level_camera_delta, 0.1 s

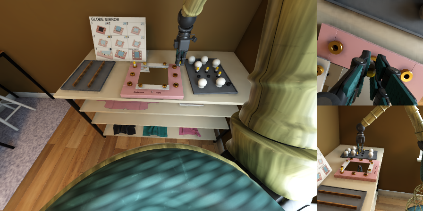R 134 396 656, 0 100 0, 8 0 -100, 12. Base. Head -19 52. Camera 521, 0 79 61, 100 0 0

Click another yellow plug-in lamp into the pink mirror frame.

R447500500500500501488 B500500500 E500500
